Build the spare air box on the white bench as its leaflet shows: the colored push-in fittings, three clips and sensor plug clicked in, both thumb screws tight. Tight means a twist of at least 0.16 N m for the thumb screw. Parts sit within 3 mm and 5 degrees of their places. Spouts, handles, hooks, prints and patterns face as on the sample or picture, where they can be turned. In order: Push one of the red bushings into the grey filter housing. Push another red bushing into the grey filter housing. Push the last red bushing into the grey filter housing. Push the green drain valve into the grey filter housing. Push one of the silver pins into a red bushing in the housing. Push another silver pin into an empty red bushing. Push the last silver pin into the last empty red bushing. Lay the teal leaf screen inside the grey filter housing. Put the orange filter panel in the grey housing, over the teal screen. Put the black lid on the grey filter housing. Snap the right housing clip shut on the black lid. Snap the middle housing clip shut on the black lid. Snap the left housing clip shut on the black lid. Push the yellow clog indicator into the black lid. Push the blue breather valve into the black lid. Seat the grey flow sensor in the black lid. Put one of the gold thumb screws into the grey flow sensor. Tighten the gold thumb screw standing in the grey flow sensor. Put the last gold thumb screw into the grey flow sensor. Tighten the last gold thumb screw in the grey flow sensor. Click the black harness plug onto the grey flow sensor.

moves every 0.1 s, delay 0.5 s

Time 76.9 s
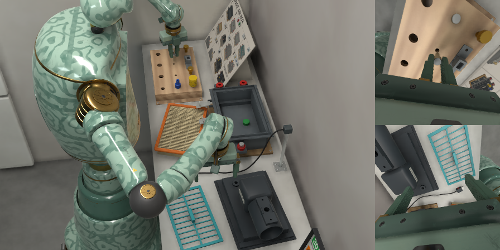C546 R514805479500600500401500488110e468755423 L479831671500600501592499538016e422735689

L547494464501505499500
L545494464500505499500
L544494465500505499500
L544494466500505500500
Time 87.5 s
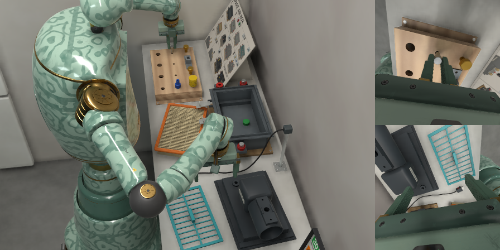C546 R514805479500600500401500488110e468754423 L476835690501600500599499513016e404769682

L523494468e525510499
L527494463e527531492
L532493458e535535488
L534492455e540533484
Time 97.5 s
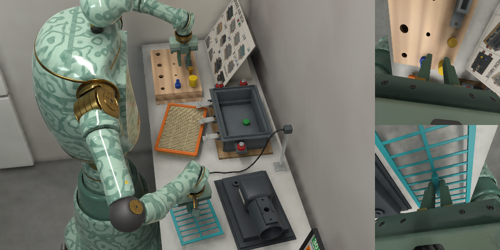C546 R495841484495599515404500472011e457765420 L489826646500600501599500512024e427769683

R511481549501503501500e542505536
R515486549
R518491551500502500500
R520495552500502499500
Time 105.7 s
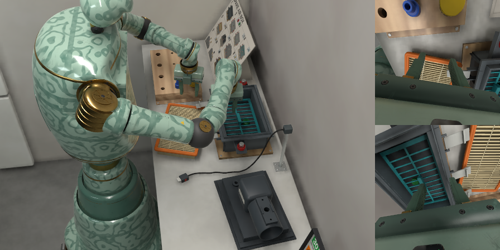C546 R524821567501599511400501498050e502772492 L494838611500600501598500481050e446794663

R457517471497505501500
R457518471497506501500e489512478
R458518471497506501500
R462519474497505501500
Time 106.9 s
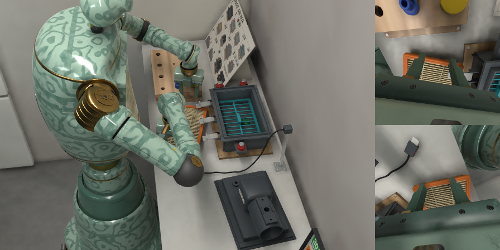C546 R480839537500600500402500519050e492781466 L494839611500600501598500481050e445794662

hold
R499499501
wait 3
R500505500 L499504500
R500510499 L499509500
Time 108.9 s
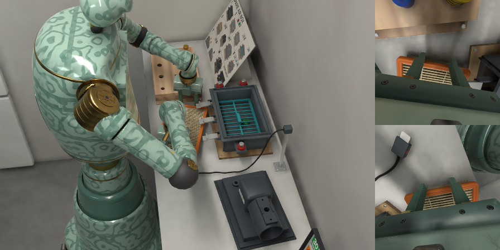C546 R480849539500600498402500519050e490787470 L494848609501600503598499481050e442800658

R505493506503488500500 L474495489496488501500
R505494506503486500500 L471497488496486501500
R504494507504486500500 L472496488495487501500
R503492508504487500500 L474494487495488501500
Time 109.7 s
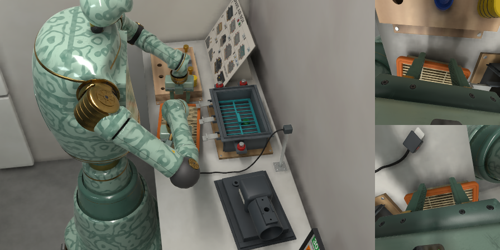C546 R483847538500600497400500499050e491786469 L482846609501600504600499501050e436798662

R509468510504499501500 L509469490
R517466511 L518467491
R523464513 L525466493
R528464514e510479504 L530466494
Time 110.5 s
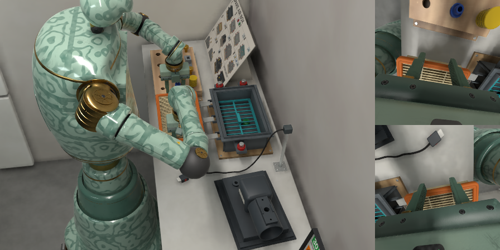C546 R491828539501600496401500488050e499771469 L484827609500600504599499512050e447788668

R540486515 L542487495e523496486
R541492515 L543493496e522497485
R543496515 L546497496
R543499515 L546500496
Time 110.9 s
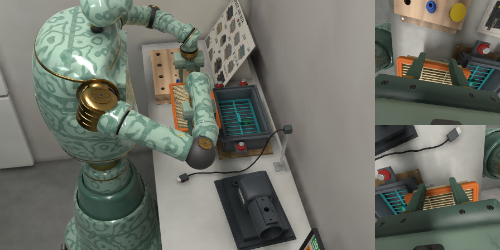C546 R506817540500600496401500488050e502764471 L498816611500600504599500512050e459781667

R543500516 L546501496
R542500516 L545501496
R539501515 L542502496e521506468
R526505513 L529505494
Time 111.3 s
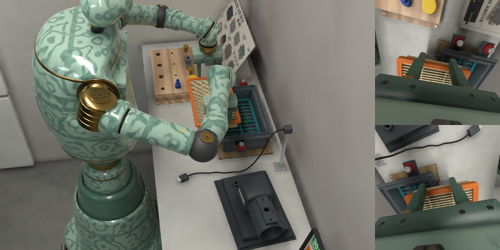C546 R525814543500600497401500488050e504762476 L517814613500600503599500512050e468779661

R511508511 L514509492
R501505510 L504506491
hold
hold
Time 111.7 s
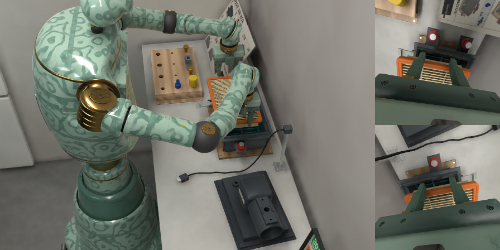C546 R544816545500600497401499488050e505763486 L536815616500600503599500512050e476780650

hold
R496500509 L498501490
R495503509 L497504490497500500500
R495508509 L497508490
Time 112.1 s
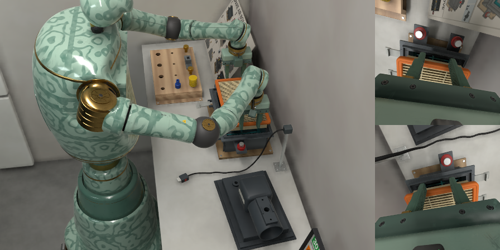C546 R548819545501600497401500488050e505764489 L539818616500600503599499512050e477782647

R496511509 L498511490
R496512510 L499513490
R496512509 L499513490
R496511509 L499511490
R496508509 L499509490
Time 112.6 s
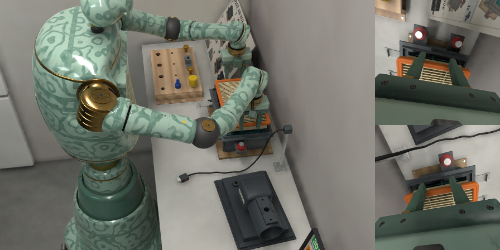C546 R547820545501600497401500488050e504765489 L539819616500600504599499513050e476783646

R496505510 L499506490
R497502510 L499503491
R497500510
R497498510504500500500 L500499490
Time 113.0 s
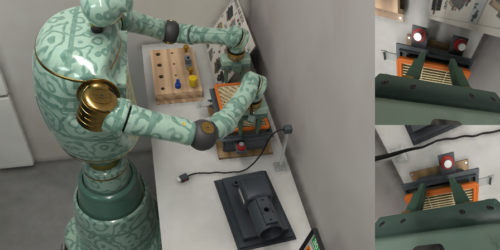C546 R547826545501600497401500488050e503768490 L539825616500600504599499513050e475787645

L500499490
hold
hold
R497497508 L499498492
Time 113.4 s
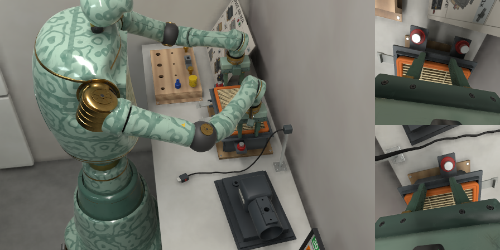C546 R547829545501600497401500488050e503770490 L539828616500600503599499513050e474788644

R497497507 L499498493
R497497504 L499498496
R498497501 L499498499
R499498500 L498498501
R499498498 L498499502e498503500
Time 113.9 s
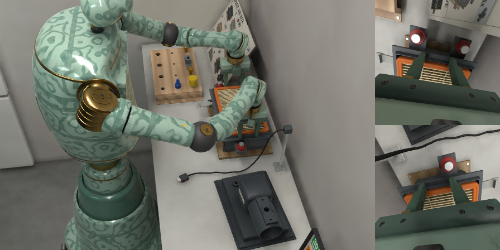C546 R547829545501600498401500488050e503770490 L539828616500600504599499513050e474788644

R500499498 L499499502
hold
hold
hold
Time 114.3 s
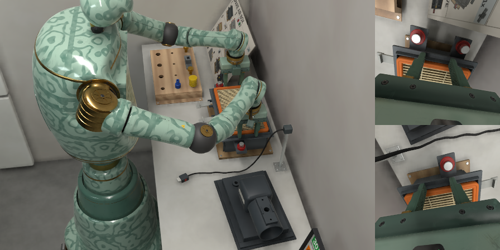C546 R547829545501600500401501488050e503770488 L538828616500600502599499512050e474788645

hold
hold
R499494500 L500493500
R499487499 L498486501
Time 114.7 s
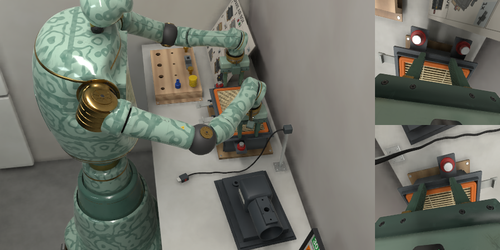C546 R547829545501600501401501488050e503770488 L538828616500600500599500512050e473788645

R497479496 L489485506
R494475492500499500540 L478488512
R485480480500499500540 L467495519
R477487468500498500540 L460501524
R475494457500498500520 L457503525e461501532
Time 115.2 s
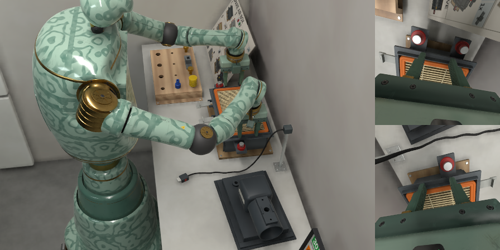C546 R547825545501600501401501488050e503769487 L538825617501600501599499512050e474787646

R479497452500498501500 L455503526e458500530
R490498450499498501500 L455504526
R501498448499497501500 L455505527
R512498447500497501500 L457505526
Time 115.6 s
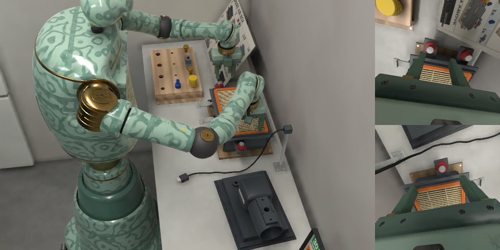C546 R541819537501600501401501486107e503766475 L526823624501600501599499512050e464786658

R518498446500498501500 L457504525
R520497446500498500500 L462503522e459484519
R520497447499498500500 L469503519e466485514
R519500451499498500500 L478502513
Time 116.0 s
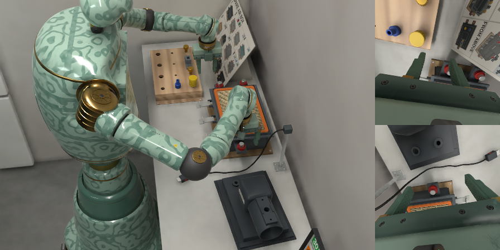C546 R536817517501600501402501483110e496765456 L508825635501600500599499512050e446785670

R516503458499498500500 L486501508
R510509473
R504513489 L498500502
R500511498500500500500
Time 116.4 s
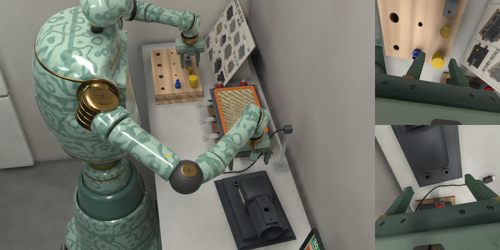C546 R544816494500600501402501479110e490763446 L492826644501600500599499512050e429778679

hold
hold
hold
R500505500
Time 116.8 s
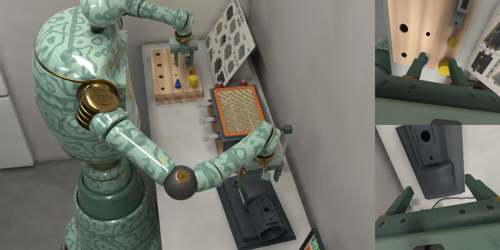C546 R549819482500600500403500477110e488764443 L489827646500600500599500512050e425775681

R500511500
R500520501
R500525501
R500528500499499500500
R499528500
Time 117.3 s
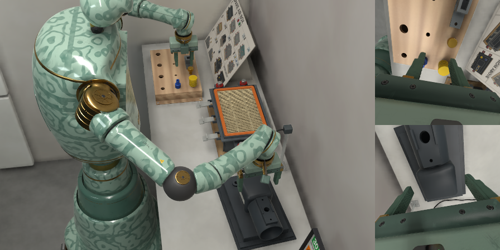C546 R549821482500600501403500477110e488765443 L489827646500600500599500512050e425775681

R499523500
R500515500
R500507500
hold
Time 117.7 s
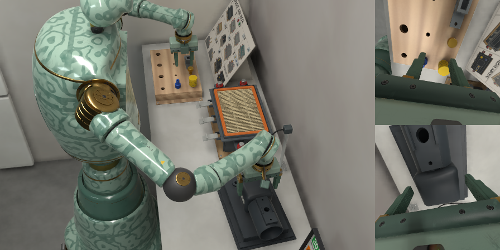C546 R549831482500600500403500477110e487770445 L489827646500600500599500512050e425775681

hold
R499499500500500500463
hold
R500500500
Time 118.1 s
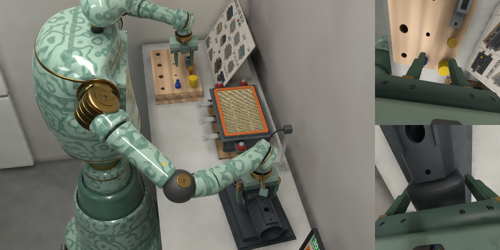C546 R549838483500600500403500476110e487773447 L489827646500600500599500512050e425775681

hold
hold
hold
R500496497
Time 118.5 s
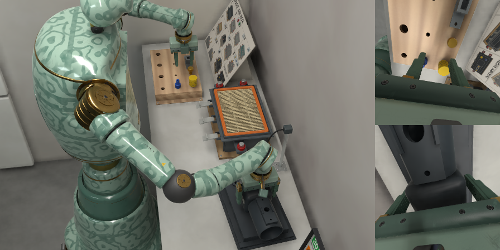C546 R549838483500600500403500476090e487773447 L489827646500600500599500512050e425775681

R501490494
R502478492
R501466493
R500454497
R500449500
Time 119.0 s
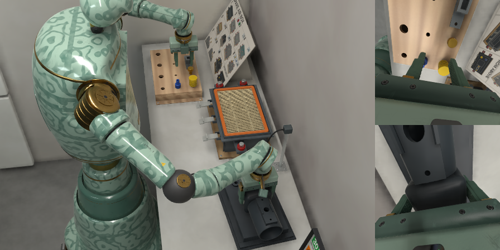C546 R549838482500600500403500476091e487773447 L489827646500600500599500512050e425775681

R501449501
R501450500
R500450500
R500450501
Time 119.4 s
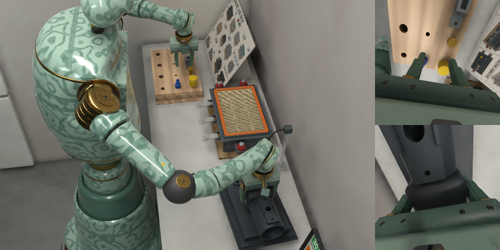C546 R549830480499600500403499476091e487768444 L489827646500600501599500512050e425775681

R500451501
R500450501500500499500
R499450501
R499452504
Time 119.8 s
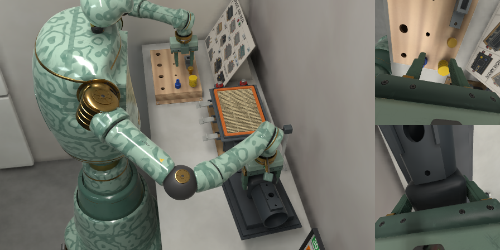C546 R549810479499600500403499477091e489759441 L489827646500600500599500512050e425775681

R499458512
R498467522
R497478535500501500500
R496486545
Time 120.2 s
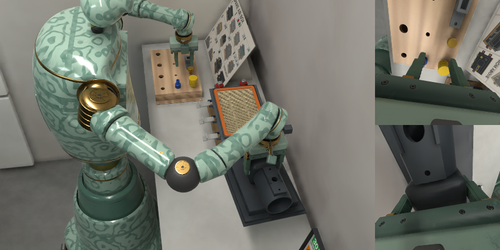C546 R549792480500600499403499477091e490748441 L489827646500600500599500512050e425775681

R496493551501501499500
R495495554501502499500e517499531
R495496554e517499535
R495496555500501500500e514496535
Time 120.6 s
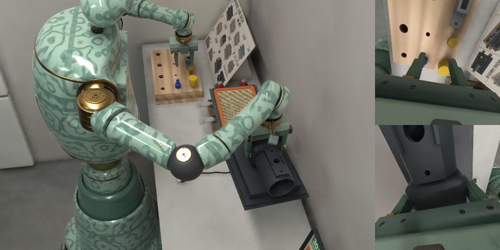C546 R549777485500600499403500477091e494740445 L489827646500600501599500512050e425775681

R495496555500501500500e513493538
R494497555501502500500e512494540
R495496554e510494542
R495497554500501500500e507495544
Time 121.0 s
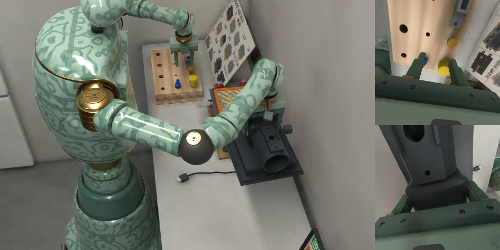C546 R548776507500600500402500480091e501739458 L489827646500600501599500512050e425775681

R495497554500502500500e505495548
R495498554e501496547
R494502554501501499500e499499548
R495507551500501499500e495503547
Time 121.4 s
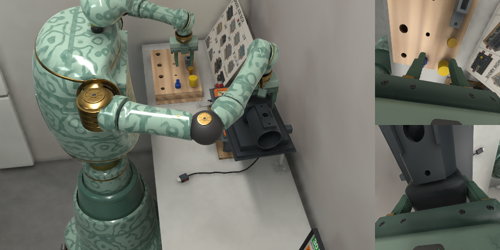C546 R546776530500600500402500482091e507737475 L489827646500600501599500512050e425775681

R495514548500502500500e493507549
R496519545e489510545
R496525536e490512538
R497528526500501499500
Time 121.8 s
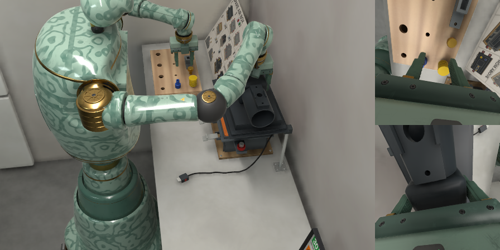C546 R545776552500600500401500484091e508736495 L489827646500600501599500512050e425775681

R498533514 L499499499
R499535505
R500533499
R500528498
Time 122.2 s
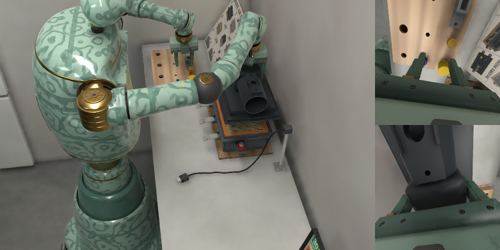C546 R544784572500600500401500487091e504740514 L489827646500600501599500512050e425775681

R500518498
R499510499
R500502499
hold
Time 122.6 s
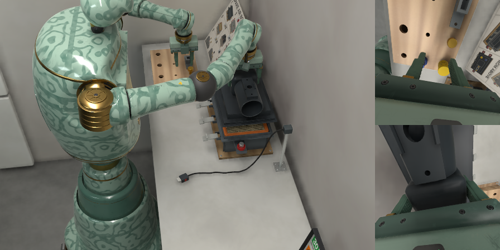C546 R543799578501600499401501487091e502748518 L489827646500600500599500512050e425775681

R499497499
hold
hold
hold
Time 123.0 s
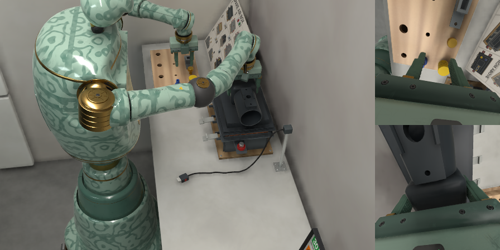C546 R543807578501600500401501487091e502752519 L489827646500600500599500512050e425775681

hold
R499496499
hold
R499496499
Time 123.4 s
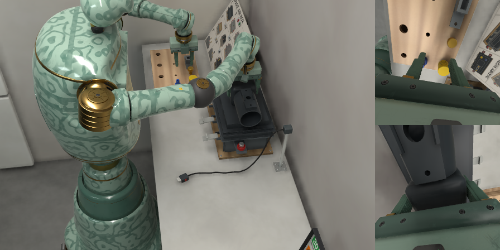C546 R544808578501600499401501487091e502752519 L489827646500600500599500512050e425775681

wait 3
R499498500
R499500500
R499502500
R500504500500500501500
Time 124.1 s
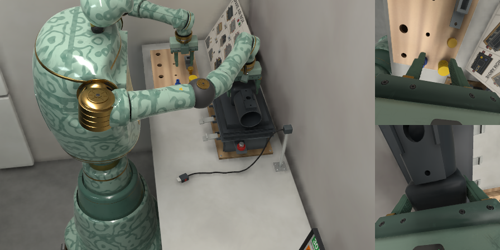C546 R543807577501600499401501487091e502752518 L489827646500600500599500512050e425775681

R500505500
R499505500
R499505500
R499505500
R499503500
